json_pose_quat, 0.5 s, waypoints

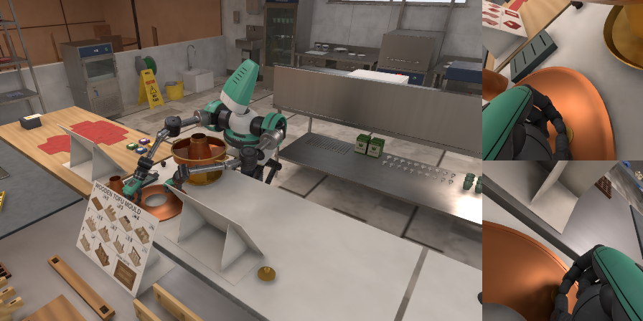R 776 -204 18, 5 -1 -100, 99 -10 5, 0, tips 18 38 106, 19 53 109, 6 45 63, -10 42 56, -22 41 51. L 597 -93 18, 0 -4 -100, 14 99 -4, 0, tips 17 -38 106, 19 -54 108, 6 -45 63, -10 -42 56, -22 -42 51. Base. Camera 1560 948 981, -73 -48 -48, -54 84 0
{"right": {"position": [0.776, -0.204, 0.018], "rotation": [0.021, 0.740, 0.672, 0.017], "gripper": 0.000, "thumb": [0.018, 0.038, 0.106], "index": [0.019, 0.053, 0.109], "middle": [0.006, 0.045, 0.063], "ring": [-0.010, 0.042, 0.056], "little": [-0.022, 0.041, 0.051]}, "left": {"position": [0.597, -0.093, 0.018], "rotation": [0.000, 0.073, 0.997, -0.018], "gripper": 0.000, "thumb": [0.017, -0.038, 0.106], "index": [0.019, -0.054, 0.108], "middle": [0.006, -0.045, 0.063], "ring": [-0.010, -0.042, 0.056], "little": [-0.022, -0.042, 0.051]}, "base": [0.000, 0.000, 0.000]}

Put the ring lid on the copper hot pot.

{"right": {"position": [0.755, -0.219, 0.020], "rotation": [0.020, 0.732, 0.680, 0.018], "thumb": [0.021, 0.059, 0.091], "index": [0.024, 0.033, 0.091], "middle": [0.006, 0.044, 0.063], "ring": [-0.011, 0.042, 0.056], "little": [-0.021, 0.041, 0.051]}, "left": {"position": [0.612, -0.062, 0.017], "rotation": [0.005, 0.025, 1.000, -0.018], "thumb": [0.021, -0.059, 0.091], "index": [0.024, -0.033, 0.091], "middle": [0.007, -0.044, 0.063], "ring": [-0.011, -0.042, 0.056], "little": [-0.021, -0.041, 0.051]}}
